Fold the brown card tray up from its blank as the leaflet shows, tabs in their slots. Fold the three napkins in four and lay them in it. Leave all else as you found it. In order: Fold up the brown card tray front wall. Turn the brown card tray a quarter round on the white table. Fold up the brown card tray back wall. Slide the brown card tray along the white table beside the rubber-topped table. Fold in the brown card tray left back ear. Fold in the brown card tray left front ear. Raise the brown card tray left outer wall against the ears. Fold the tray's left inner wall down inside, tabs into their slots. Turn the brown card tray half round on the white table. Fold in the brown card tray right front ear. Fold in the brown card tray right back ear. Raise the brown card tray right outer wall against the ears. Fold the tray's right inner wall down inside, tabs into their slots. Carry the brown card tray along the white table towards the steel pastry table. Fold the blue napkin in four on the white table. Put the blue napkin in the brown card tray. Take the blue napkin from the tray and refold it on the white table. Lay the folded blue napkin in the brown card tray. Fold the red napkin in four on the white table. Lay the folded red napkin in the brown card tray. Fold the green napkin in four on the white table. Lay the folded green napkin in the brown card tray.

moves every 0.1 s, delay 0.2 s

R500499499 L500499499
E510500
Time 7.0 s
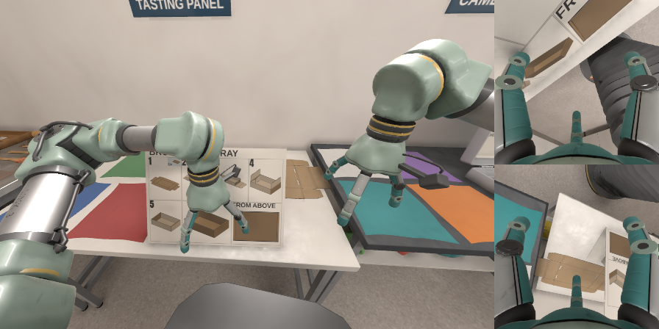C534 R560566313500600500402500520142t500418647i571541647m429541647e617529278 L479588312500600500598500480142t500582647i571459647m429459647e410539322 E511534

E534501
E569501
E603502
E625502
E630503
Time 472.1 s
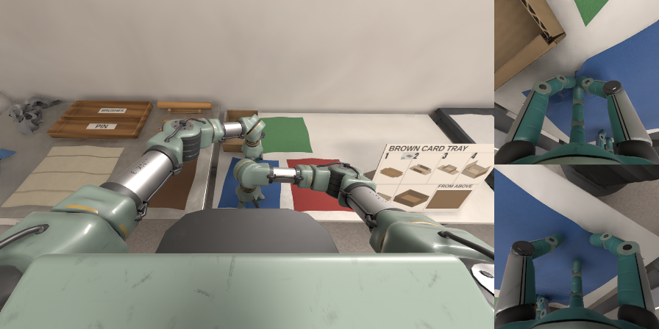C557 R501667311499600500400499509047t500469647i527516647m473516646e570606301 L507667362501600500600499491000t500508645i508495645m494500642e457579319 E500557

hold
hold
hold
hold
R501501499
hold
R501502499 Lt500483490i477514483m519508487
Lt500478485i471518475m525511480
Lt500477484i470518474m526512479
Ri500501500 Lm526512478
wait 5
R500501499
Rm501499500
R500502499
hold
Ri500500501m500500501
hold
hold
R501501499
hold
R501502499
Rm499501500
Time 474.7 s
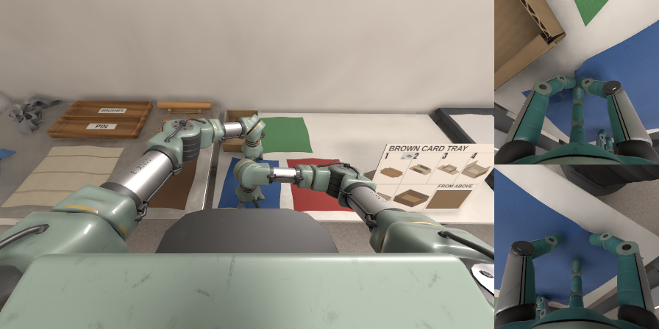C557 R501667311499600500400499509046t500468647i527516647m473515647e570606301 L506667362501600500600499491000t500508645i507495645m494500642e457579319 E500557

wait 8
Ri501500500
R500501499
Rm499501500
R500502499
hold
hold
hold
hold
hold
hold
R501501499
hold
Ri500501500
R500502499m499500500
hold
hold
hold
hold
Ri500500501
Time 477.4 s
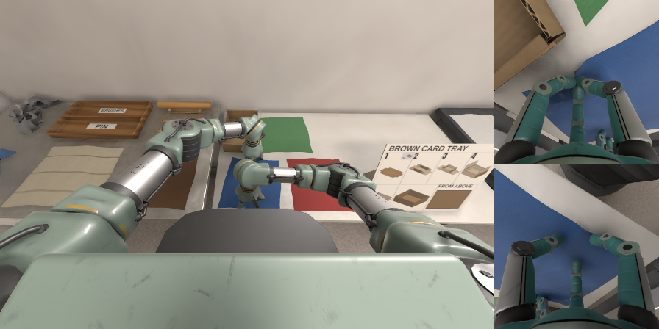C557 R501667311500600500400500509047t500469647i527516646m473516646e570606302 L506667362501600500600499491000t500508645i507495645m494500642e457579319 E500557

hold
hold
hold
R501501499m500500501
hold
Rm501500500
R500502499
hold
Rt500500499
hold
hold
Rm499500500
Rt500500501i500501500
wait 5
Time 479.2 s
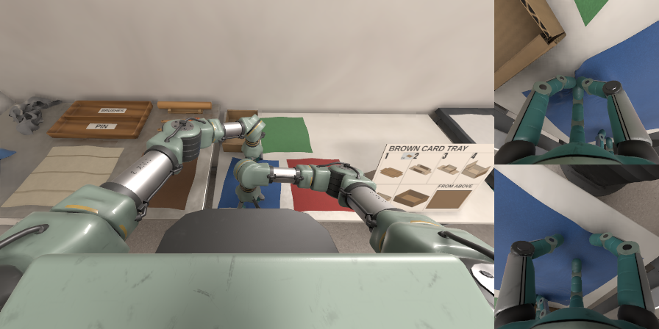C557 R501667311499600500400499509046t500469646i527516646m473516646e570606301 L506667362501600500600499491000t500508645i507495645m494500642e457579319 E500557

hold
Rm499500501
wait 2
Rt500494501i504503501m495503501
Rt500493501i505504501m494504501
Rt500493500i506504500m493504500
Rt500494500m494503500
Rt500495500i505503501m494503500
Ri505503501
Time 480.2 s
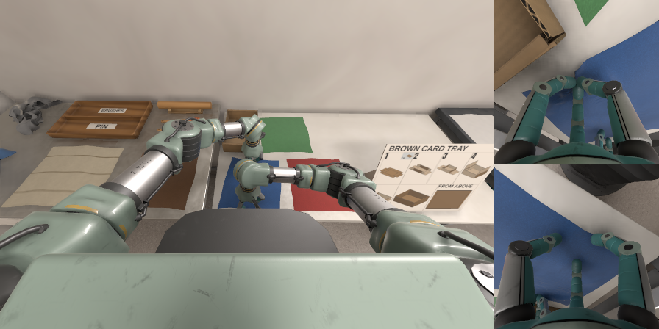C557 R501667311499600500400499509052t500465647i529517646m471517647e570606301 L507667362501600500600499491000t500508645i507495645m494500642e457579319 E500557

Rm496502501
Rt500503500i497498500m504497500
Rt500510498i488493497m513493497
Rt500517495i480488492m521488492
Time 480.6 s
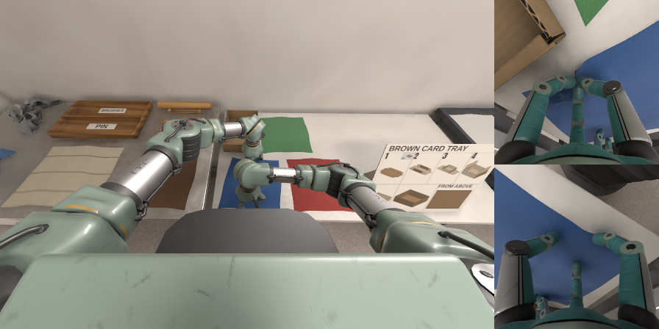C557 R501667311499600500400499509058t500462646i531518646m468519646e570606301 L507667362501600500600499491000t500508645i507495645m494500642e457579319 E500557

Rt500522492i474485487m526485487
R500501499t500524490i473484484m527484484
Rt500519492i480488488m520488488
R500499499t500488508i513508511m488508511 L499498499500500500500
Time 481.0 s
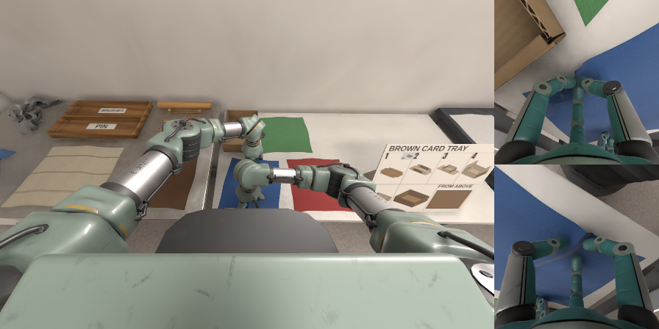C557 R501667311500600500400500509018t500479642i513508639m487508639e570606301 L507667361501600500600499491000t500508645i507495645m494500642e457579319 E500557

Rt500489509i511508512m489508511
Rt500494507i509507510m492507509
R500499499t500506503i501501503m499501503 L500499498
Rt500471506i498500502m502500502 L500499498
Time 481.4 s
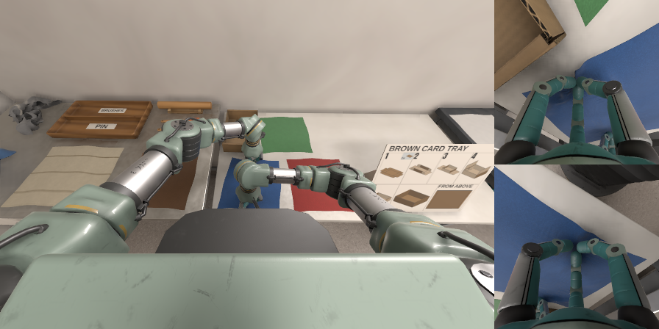C557 R501667311499600500400499509014t500483644i512506643m487507643e570606301 L506667361501600500600499491000t500508645i507495645m495500642e457579319 E500557

Rt500449501i497498501m503498501
Rt500457500i496498500m504498500
Rt500483498i495497500m505497500
Rt500500498i495497500m505497500
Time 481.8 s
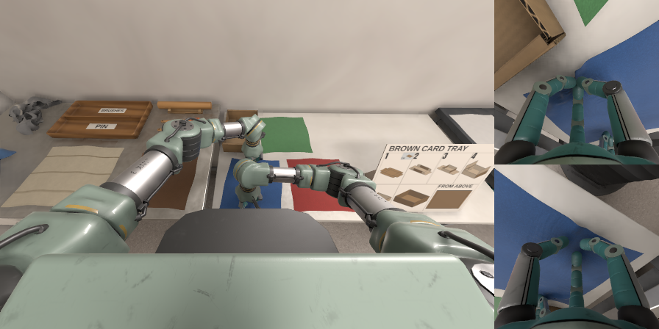C557 R501666312499600500400499509025t500467649i512507647m487508647e570605302 L507667362501600500600499491000t500508645i507495645m495500642e457579319 E500557

Rt500504499i496498500m504498500
Rt500503500i495498500m505497500
Rt500505500i495498500m501500500
Rt500505500i495498500
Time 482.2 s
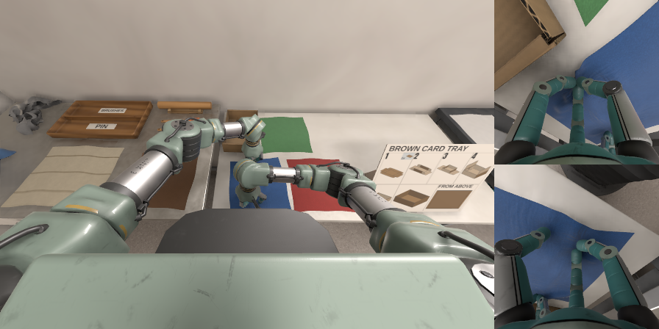C557 R501667311499600500400499509031t500448647i507503647m491505647e570605301 L507667361501600500600499491000t500508645i507495645m494500642e457579319 E500557

Rt500505499i494498499
Rt500505500i499501500
Rt500505500i500501499
Rt500504500
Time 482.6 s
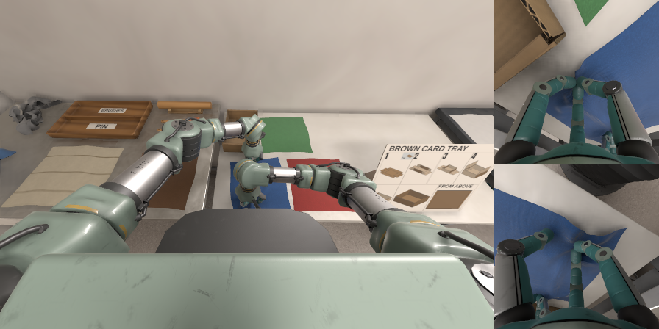C557 R501667311499600500400499509024t500453647i504501647m491504647e570605301 L507667361501600500600499491000t500508645i507495645m494500642e457579319 E500557

Rt500505500
Rt500506500
R501494498t500512500i499501500 L499497498
R501484498t500515500i504504501m495503500 L499495498
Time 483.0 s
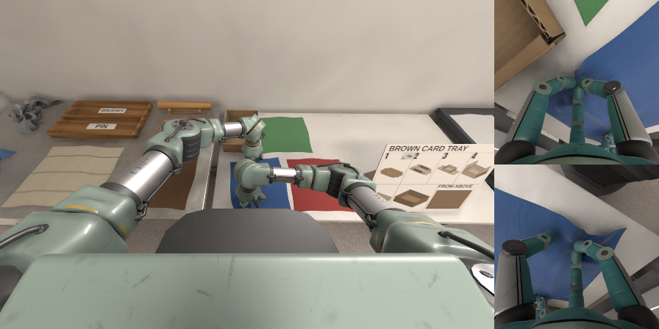C557 R501667311499600500400499509021t500459646i505501647m492504647e570606301 L507667361501600500600499491000t500508645i507495645m494500642e457579319 E500557

R502478499t500504500i526517499m476515499 L499492499
R504479500500500499500t500489500i530518499m472516499 L499491499
R506484501t500478500i533519499m470517499 L499489499
R507488501t500474500i528516500m475514500 L500487498
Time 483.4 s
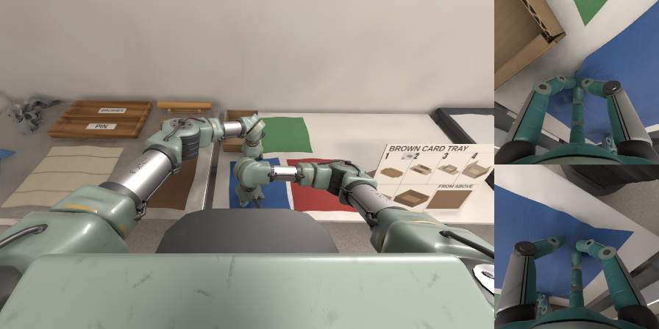C557 R501663311499600500400499509021t500472647i510506647m486508647e571603303 L506666361501600500600499491000t500508645i507495645m495500642e457578319 E500557

R507488502 L500485498
R507489501 L500484498
R507488501 L500484498
R507489502 L499484498
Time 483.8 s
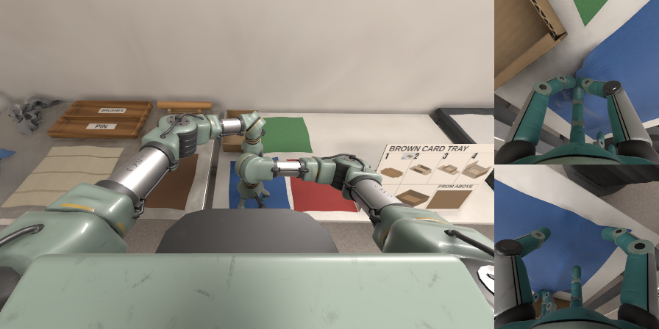C557 R503659312500600500400500509092t500445647i546527647m453527647e573600305 L506663361501600500600499491000t500508645i507495645m495500642e455576320 E500557

R507489502m499501500 L499483499
R507489501 L499483498
R507488501 L500484498
R508488501 L500484498
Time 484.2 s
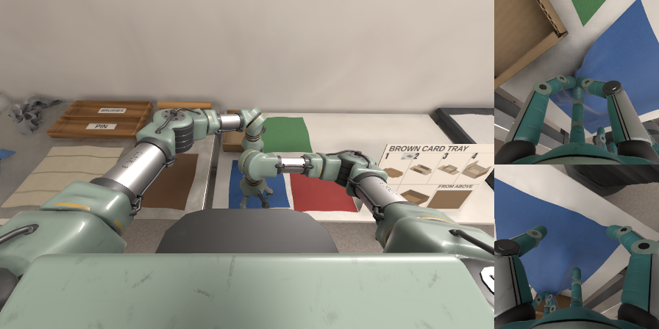C557 R506656312500600500400500509099t500442647i550529647m450528647e575597306 L506658361501600500600500491000t500508645i507495645m495500642e453573321 E500557

R506491501 L500487499
L499492499
hold
hold
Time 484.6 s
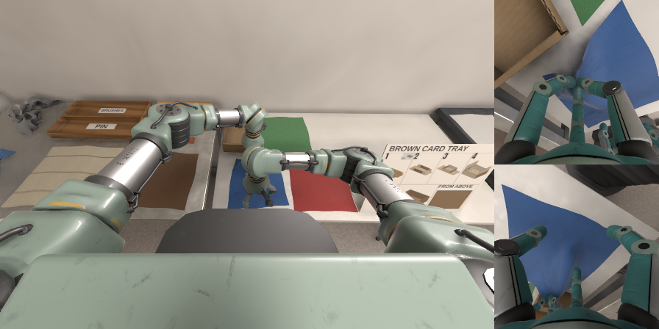C557 R508652313500600500400500509099t500442647i550529647m450529647e578594307 L507653361501600500600499491000t500508645i507495645m495500642e452569323 E500557

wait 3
L499499498
hold
hold
R500509503
R500520507e498518488
R500530511
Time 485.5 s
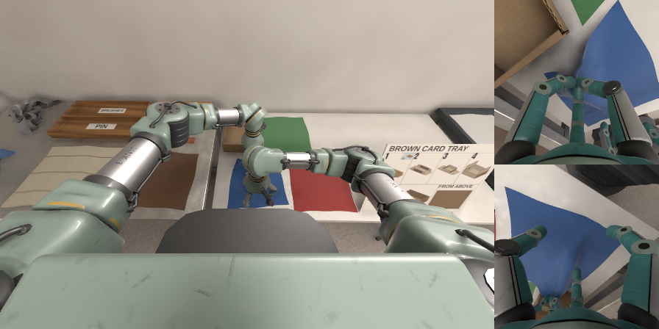C557 R509652313500600500400500509099t500442647i550529647m450529647e578594307 L506653361501600500600499491000t500508645i507495645m495500642e452569323 E500557

R499532511
R499525508
R499517504
R500511501
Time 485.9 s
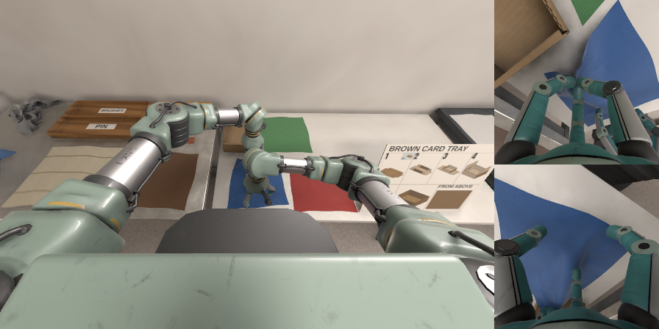C557 R509661317500600500400500509099t500442647i550529647m450529647e577600304 L506653361501600500600500491000t500508645i507495645m495500642e452569323 E500557

R500508500
R500505499
hold
hold
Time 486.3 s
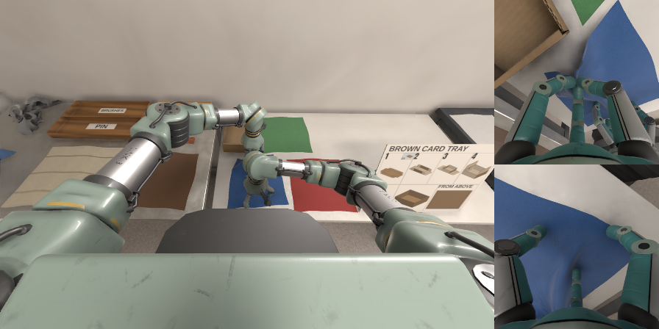C557 R509666318500600500400500509100t500442647i550529647m450529647e576603301 L506653361501600500600499491000t500508645i507495645m495500642e452569323 E500557

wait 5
R500500499
R500502499
R500503499
R499503498
R499503498
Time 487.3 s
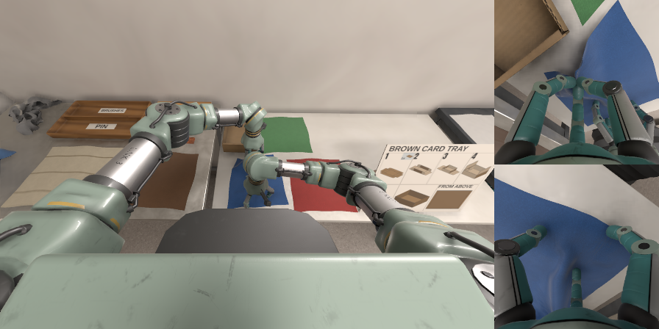C557 R509667318500600500400500509100t500442647i550529647m450529647e576604301 L506653361501600500600499491000t500508645i507495645m495500642e452569323 E500557

hold
R500502498
hold
hold
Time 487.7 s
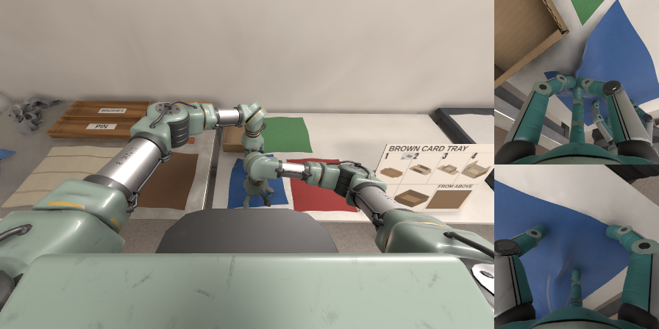C557 R508667318499600500400499509100t500442647i550528646m449529647e576604301 L506653361501600500600500491000t500508645i507495645m495500642e452569323 E500557

Ri500501500
hold
Rm501501500
hold
Ri500501501
hold
Ri500502501
hold
hold
Rt500505500i496498500m505497500
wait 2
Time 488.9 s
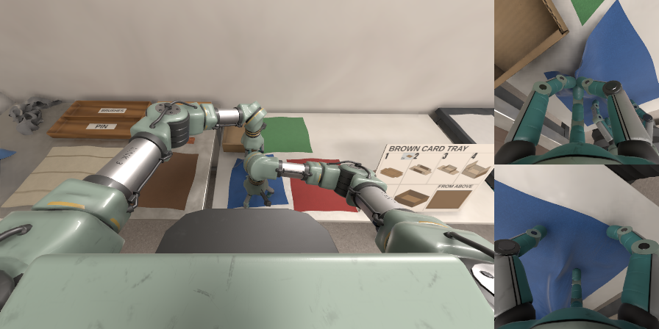C557 R509667318499600500400499509100t500442647i550529647m450529646e576604301 L506653361501600500600500491000t500508645i507495645m495500642e452569323 E500557

Ri496497500m505497500
R500501499t500502500i496497500
Rt500497500i495497500m505497500
R500502499i495497501m505497501
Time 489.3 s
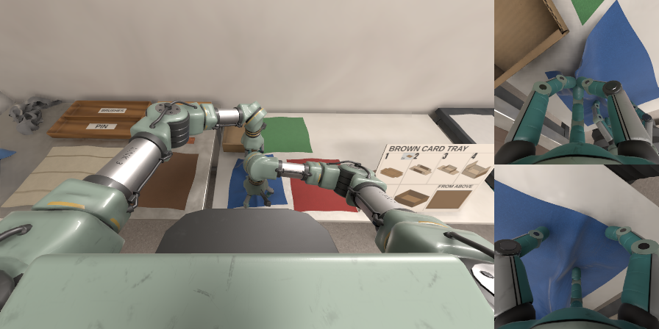C557 R509667318500600500400500509093t500446647i548528646m453527646e576604301 L506653361501600500600499491000t500508645i507495645m495500642e452569323 E500557

R500502498i495497501m505497501
Rm505498501
Ri495498500m505498500
Ri496498500
Ri496497500
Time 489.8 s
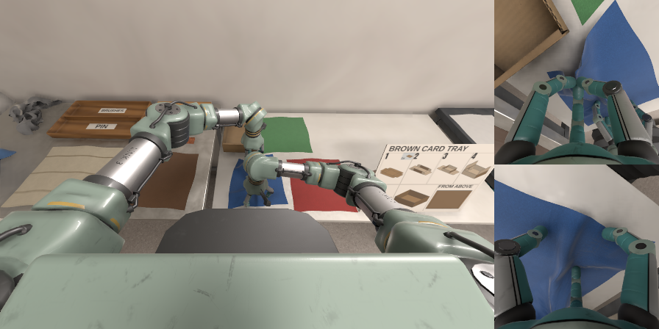C557 R508667318499600500400499509090t500443647i544525647m455525647e576604301 L506653361501600500600499491000t500508645i507494645m494500642e452569323 E500557

Ri496497500m500501500
Ri496497500
Ri496498500
Ri496498500
Ri496498501
Ri496498501
Ri496497501
Ri496497500
Ri496497500
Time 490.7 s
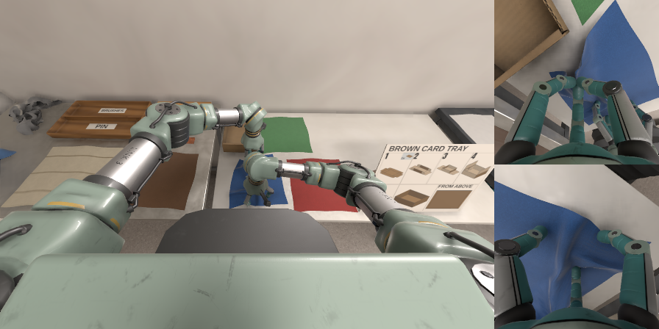C557 R508667318499600500400499509085t500443647i537522646m454526646e576604301 L506653361501600500600499491000t500508645i507494645m494500642e452569323 E500557

Ri496497500
Ri496498500
Ri496498500
Ri496498500
hold
Ri497498501
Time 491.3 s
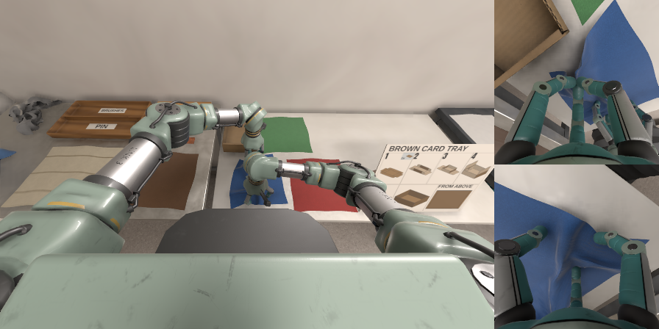C557 R508667318499600500400499509082t500443647i532519646m454526646e576604301 L506653361501600500600499491000t500508645i507494645m494500642e452569323 E500557

Ri497498501
Ri497498501
Ri496497500
Ri496497500
hold
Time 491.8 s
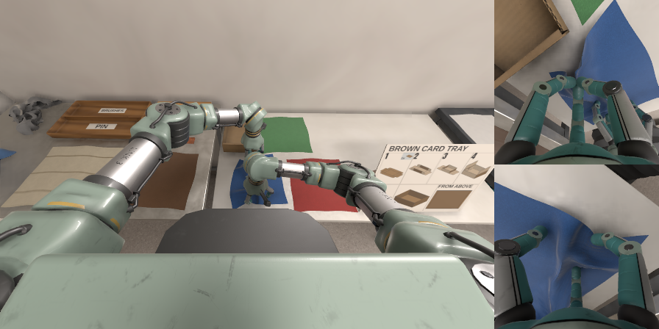C557 R508667318499600500400499509079t500443647i528517646m454526646e576604301 L506653361501600500600499491000t500508645i507495645m495500642e452569323 E500557

Ri497498500
Ri497498501
Ri497498501
Ri497498501
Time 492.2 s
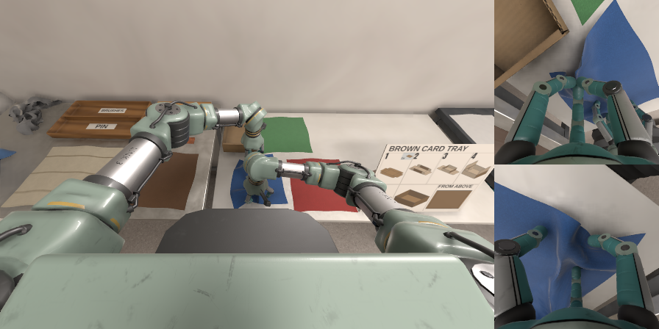C557 R508667318500600500400500509075t500443647i524514646m454526646e576604301 L506653361501600500600499491000t500508645i507494645m494500642e452569323 E500557

Ri497498500
Ri496498500
hold
Ri497498501
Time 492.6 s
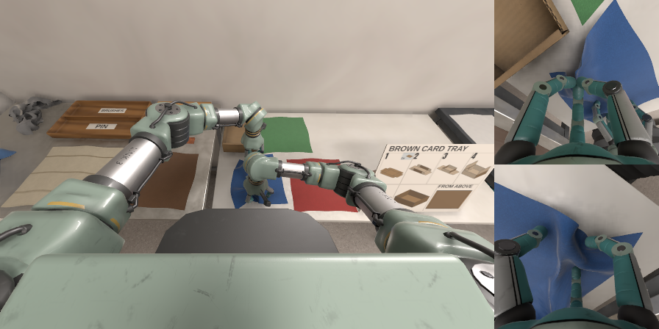C557 R508667318500600500400500509072t500443647i520512646m454526646e576604301 L506653361501600500600499491000t500508645i507494645m494500642e452569323 E500557

Ri497498501
Ri497498501
R501503498i497498501
Ri497498501
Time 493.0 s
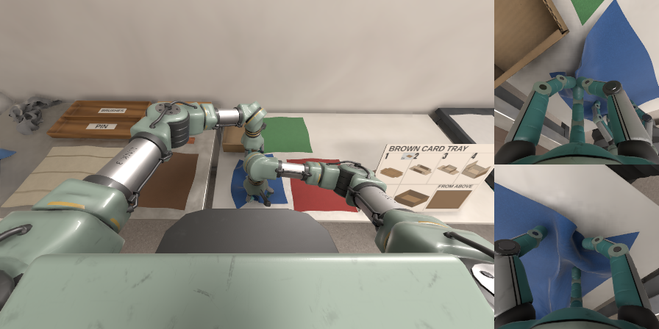C557 R508667318500600501400500509069t500443647i516510646m454526646e576604301 L506653361501600500600499491000t500508645i507494645m494500642e452569323 E500557

R501502498i497498501
Ri497498501
Ri497498501
Ri497498501
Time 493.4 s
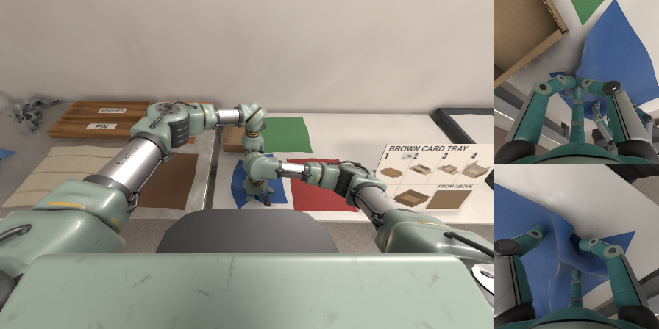C557 R508667318500600501400500509065t500443647i510506646m454526646e576604301 L506653361501600500600499491000t500508645i507494645m494500642e452569323 E500557

Ri497498501
Ri497498501
Ri497498501
Ri497498501
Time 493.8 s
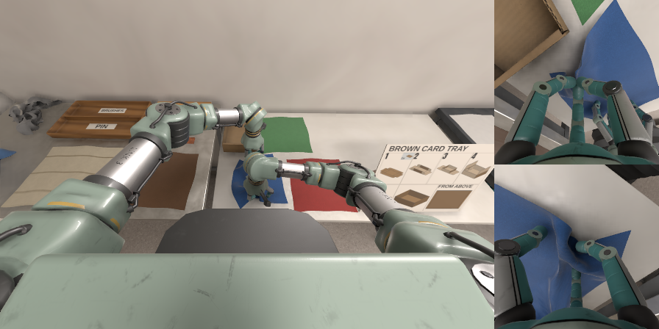C557 R508667318500600501400500509061t500443647i505503646m454526646e576604301 L506653361501600500600499491000t500508645i507494645m494500642e452569323 E500557

R500502499499500500500t500501500i498499500
Rt500514499i489493492m516491498
Rt500526496i479487480m531483493
Rt500534492i472483470m541477485
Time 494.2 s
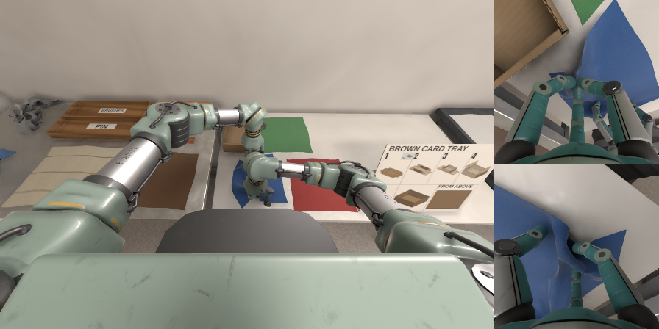C557 R508667318500600501400499509057t500444647i500500646m454526646e576604301 L506653361501600500600499491000t500508645i507494645m494500642e452569323 E500557

R500502497t500530491i478488478m533481485
Rt500521493i491495494m521488490
Rt500512497i501501506m512494497
Rt500508499m510496498 Li471519473
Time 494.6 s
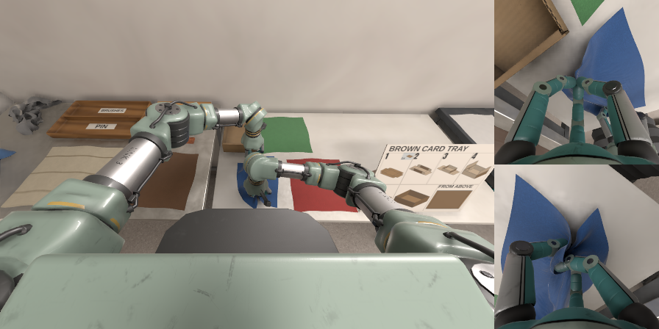C557 R509668318500600500400500509023t500481639i473484620m491504634e576604300 L507653361501600500600499491000t500508645i507494645m494500642e452569322 E500557

Rt500508499i501501503m512494496
Rt500509497i500500499m512493493
Ri499499498m512493492
Rm512492491
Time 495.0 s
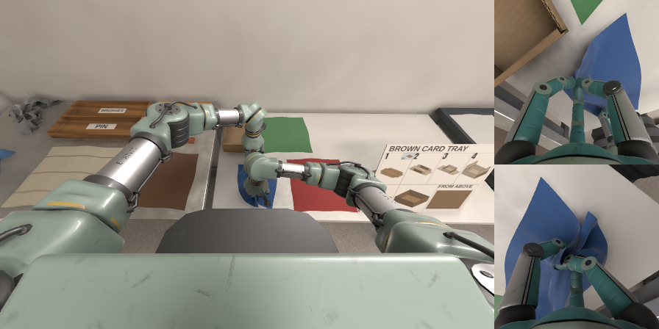C557 R509668318500600500400500509015t500488640i475486626m496503637e576604300 L507653361501600500600499491000t500508645i506494645m494500642e452569323 E500557

hold
Ri500500501
hold
Ri499500500
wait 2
R499490497i500500499 L498495501
R499480497 L498493501
R499472497 L498491501
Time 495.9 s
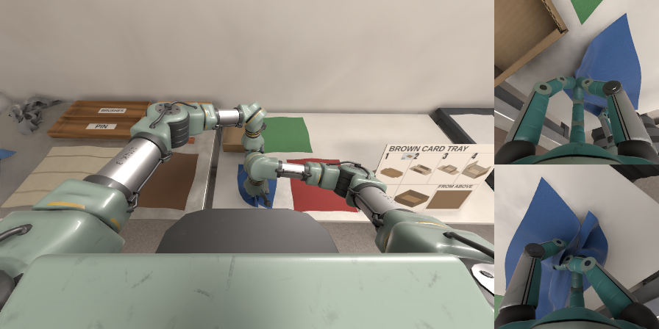C557 R509668318500600500400500509015t500488640i474485625m496504637e576604300 L507653361501600500600499491000t500508645i506494645m494500642e452569323 E500557

R500469496500500499500 L499489500
R499466496 L499483500
R498463497 L500477500
R498462498 L501472500
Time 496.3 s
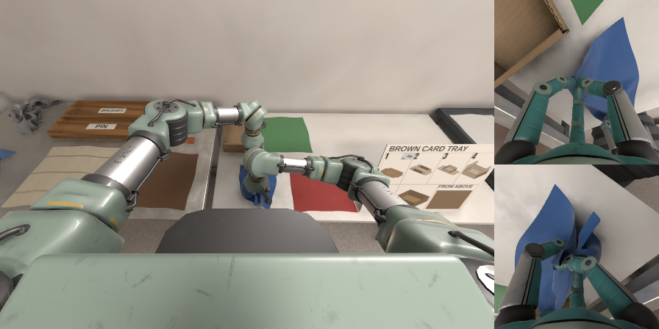C557 R509660318500600500400500509014t500488640i474485625m498504637e577600303 L506651361501600500600499491000t500508645i506494645m494500642e451568323 E500557

R498461498 L501470500
R497461498e499474516 L501469499
R497461497e498473515 L501469499
R497461497e497473514 L501469499
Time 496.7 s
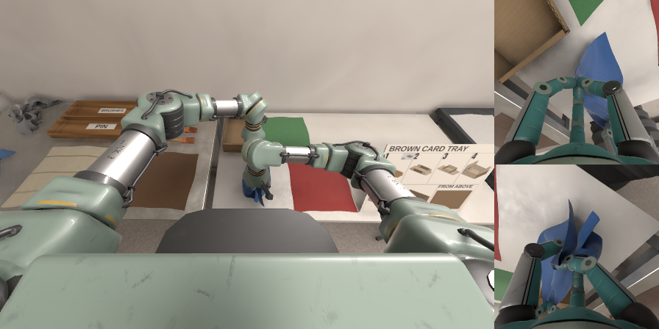C557 R508647317500600500400500509014t500488640i475485625m498504637e577591309 L507643361501600500600499491000t500508645i506494645m494500642e450563324 E500557

R498461498 L501468499
R498461498 L501469499
R498463498 L501470499
R498473497 L500479499
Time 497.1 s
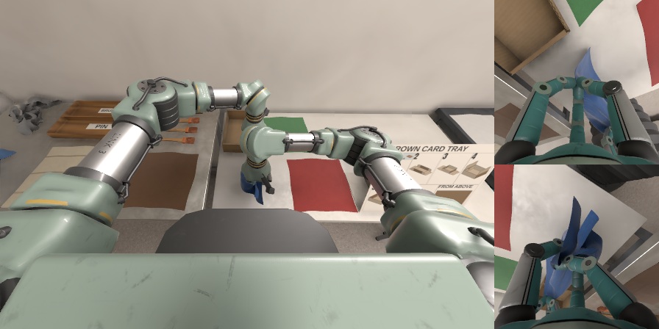C557 R507635317500600500400500509014t500488640i475485625m499504637e577582314 L507633361501600500600499491000t500508645i506494645m494500642e449557325 E500557

Rm509492492 L500487499
R499495498
hold
hold
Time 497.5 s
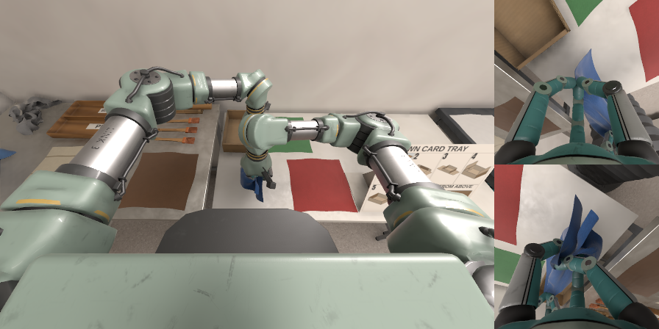C557 R507627317500600500400500509014t500488640i475485625m499504637e576573318 L508627361500600500600500491000t500508645i506494645m494500642e448552326 E500557

Rt500511495m512489491 L499498500
hold
Rm512489490
Rt500512494m512488489
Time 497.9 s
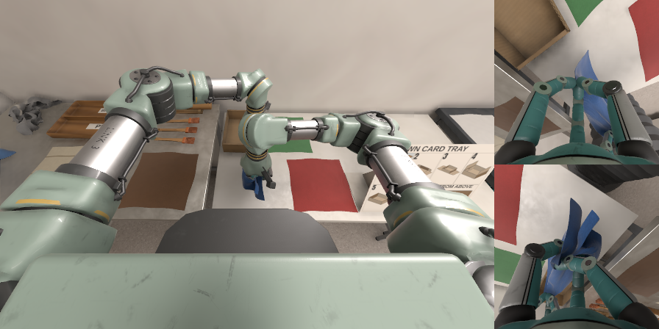C557 R507627317500600500400500509014t500489640i475485625m500505637e576573318 L508627361500600500600500491000t500508645i506494645m494500642e448551325 E500557

Rt500512493
hold
hold
hold
